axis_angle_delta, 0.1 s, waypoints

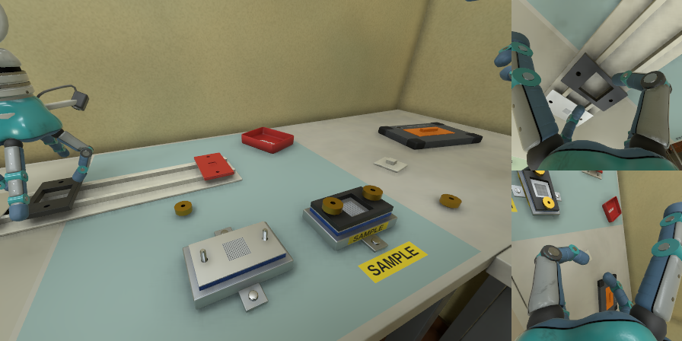R 433 -342 197, 58 50 -64, 77 -59 24, 31, tips 0 -23 112, 96 0 108, 0 22 111, -95 0 110. L 487 271 40, -1 0 -100, 31 -95 0, 58, tips 0 36 117, 96 0 108, 0 -36 116, -95 0 110. Base. Head -6 29. Camera 167 -10 220, 87 -10 -48, -11 -99 0

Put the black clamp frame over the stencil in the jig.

right position: 0.0 0.1 0.0; gripper: 3.2; thumb: 0.0 0.0 0.0; index: 0.0 0.0 0.0; middle: 0.0 0.1 0.0; ring: -0.2 0.0 -0.2
left position: 0.0 0.0 -1.9; rotation: 0.05 -0.54 -0.84 0.5; gripper: 5.8; thumb: 0.0 0.0 0.0; index: -0.1 0.0 0.1; middle: 0.0 0.1 0.0; ring: -0.2 0.0 -0.2
base: 0.0 0.0 0.0
head: -0.6 -0.3
